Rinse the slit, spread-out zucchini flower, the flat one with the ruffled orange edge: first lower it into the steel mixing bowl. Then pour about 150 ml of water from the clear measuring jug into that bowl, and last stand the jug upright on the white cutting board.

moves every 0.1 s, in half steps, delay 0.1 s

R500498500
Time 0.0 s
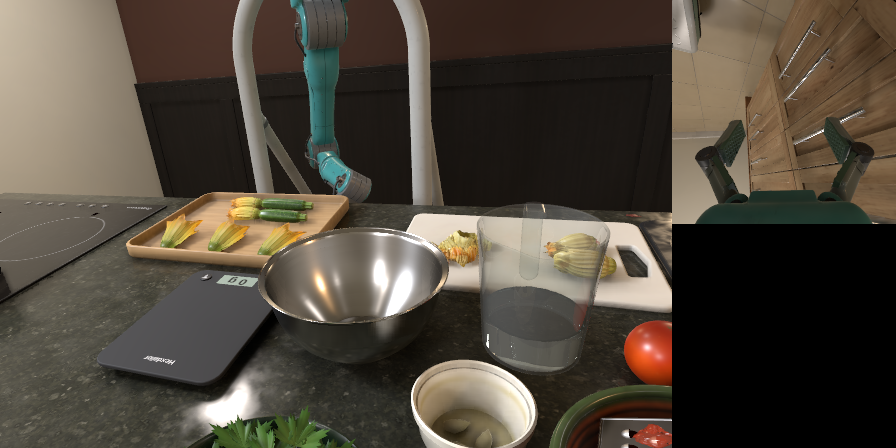C523 R471644523446581475520483403096

R504492500
R511482496497498501500
R522464490495492502500
R533446484492488503500
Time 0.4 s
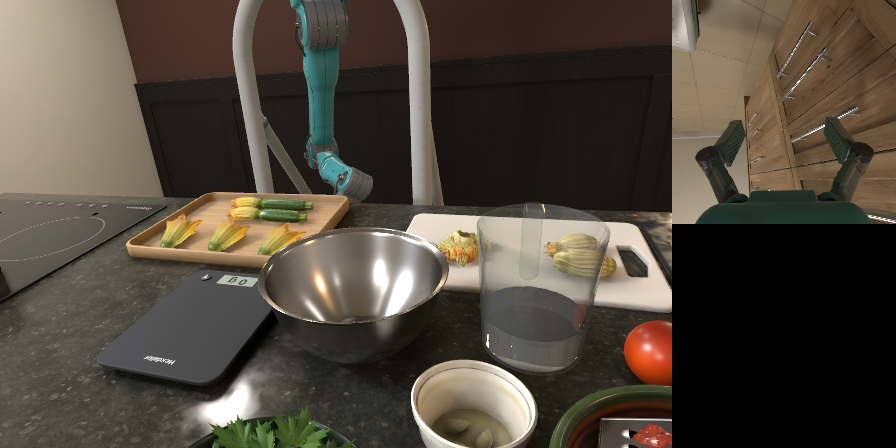C523 R474638521447579471524481405096

R543430478490488502500
R553418471488486503500
R556412468488484503500
R556410468488484503500
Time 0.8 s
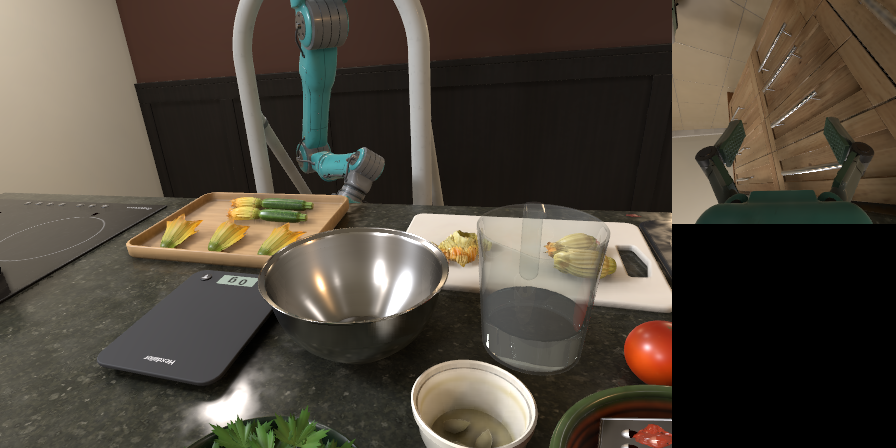C523 R484623516448576460533474409096

R556410468489484506500
R558412469489484506500
R559412467488484503500
R558412465488482503500
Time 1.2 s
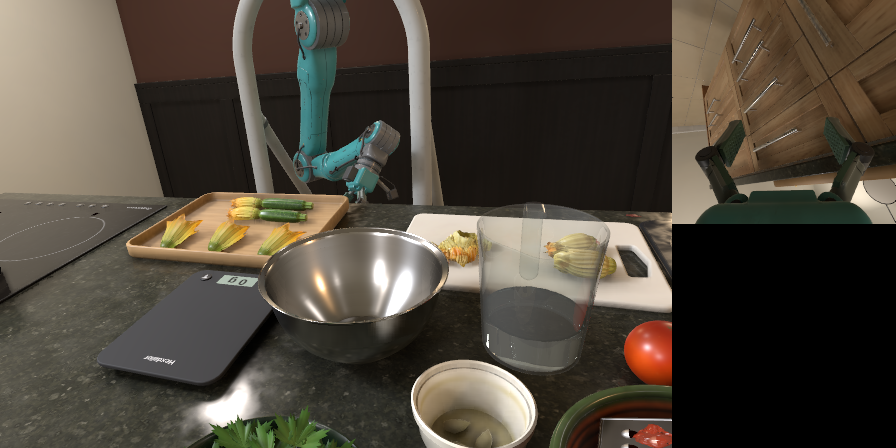C523 R497604509452570447545468417096

R556412464489482506500
R554414463489484506500
R554414459489484504500
R553414456491484505500
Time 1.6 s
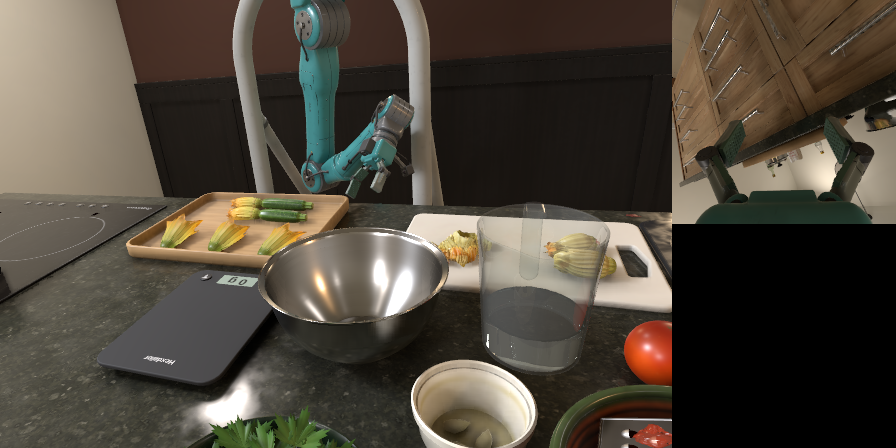C523 R509585500457564436556463426096

R551416451491482505500
R550420444491480505500
R546424438493478506500
R542430431495476506500
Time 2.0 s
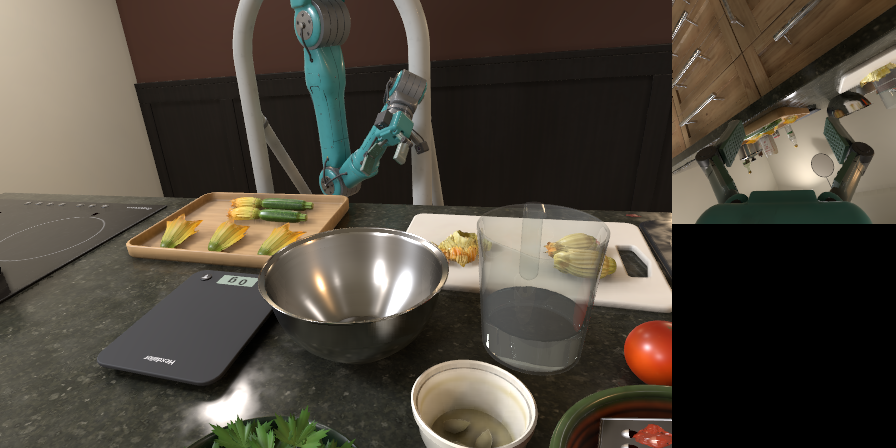C523 R519567487465559427568462437096

R538438423497476507500
R535444415501474507500
R531456409505472509500
R528466405507470510500
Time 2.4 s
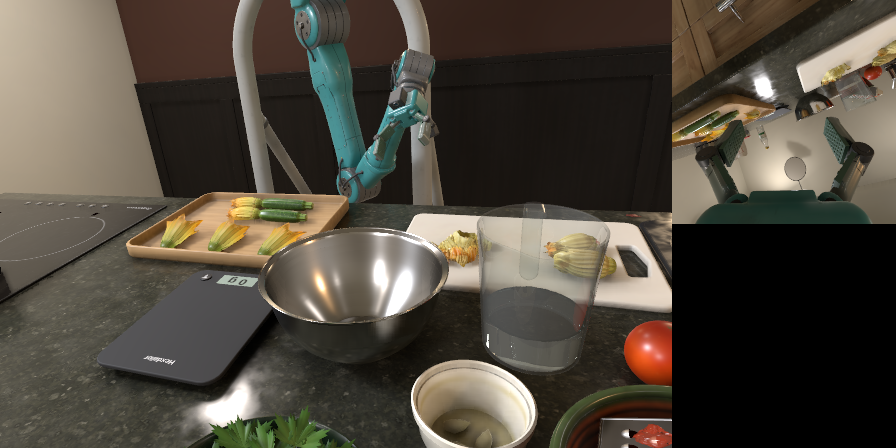C523 R527556468476558422581468451096

R524478403509470509500
R523486401513470510500
R521494402516470514500
R519498405518472515500
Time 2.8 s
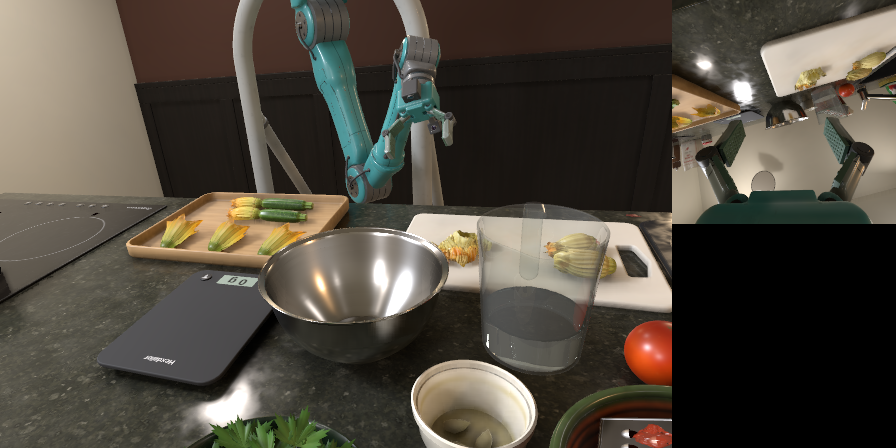C523 R532552446487564424592480467096

R518500412518472513500
R517502415520472514500
R513502424520474514500
R511502437518478513500
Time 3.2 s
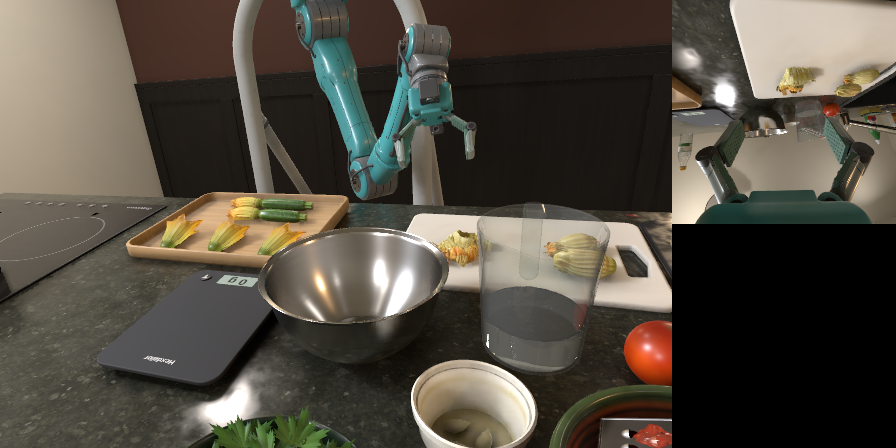C523 R536553427494574433599494485096

R508502453513484510500
R505502469508490506500
R502500486505494502500
hold
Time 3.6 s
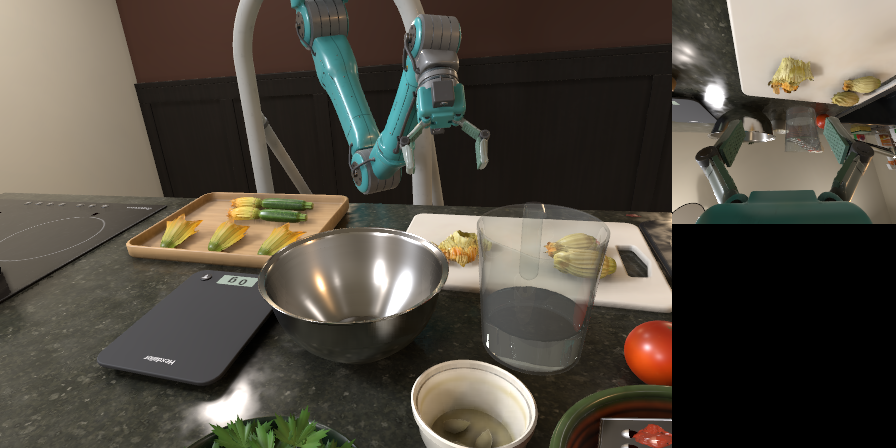C523 R537553419496579439600500493096

hold
hold
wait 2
R500496504
hold
